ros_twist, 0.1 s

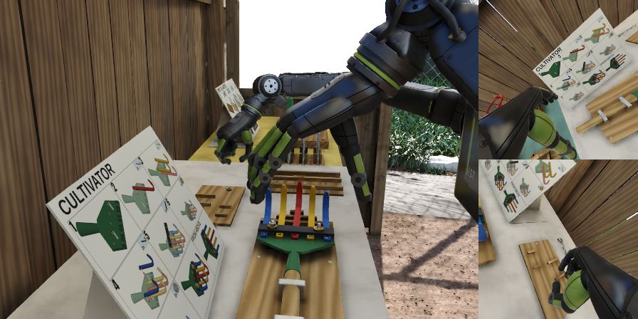R 599 -281 110, 0 1 -100, 80 59 1, 13, tips 17 27 106, 17 66 108, 6 44 74, -10 41 66, -21 39 60. L 403 328 273, 0 0 -100, -100 0 0, 96, tips 15 12 123, 21 -106 124, 4 -106 125, -13 -107 122, -28 -104 102. Base. Camera 406 814 451, 16 -95 -28, -99 -16 -1

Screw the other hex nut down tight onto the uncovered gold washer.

right_twist: {linear: {x: 0.088, y: -0.167, z: -0.108}, angular: {x: 0.02, y: 0.00, z: -0.10}}
right_gripper: {position: 0.013}
right_thumb: {thumb_x: 0.000, thumb_y: 0.000, thumb_z: 0.000}
right_index: {index_x: 0.000, index_y: 0.000, index_z: 0.000}
right_middle: {middle_x: 0.000, middle_y: 0.000, middle_z: 0.000}
right_ring: {ring_x: 0.000, ring_y: 0.000, ring_z: 0.000}
right_little: {little_x: 0.000, little_y: 0.000, little_z: 0.000}
left_twist: {linear: {x: 0.001, y: -0.003, z: 0.001}, angular: {x: 0.00, y: 0.00, z: 0.00}}
left_gripper: {position: 0.096}
left_thumb: {thumb_x: 0.000, thumb_y: 0.000, thumb_z: 0.000}
left_index: {index_x: 0.000, index_y: 0.000, index_z: 0.000}
left_middle: {middle_x: 0.000, middle_y: 0.000, middle_z: 0.000}
left_ring: {ring_x: 0.000, ring_y: 0.000, ring_z: 0.000}
left_little: {little_x: 0.000, little_y: 0.000, little_z: 0.000}
cmd_vel: {linear: {x: 0.000, y: 0.000}, angular: {z: 0.00}}
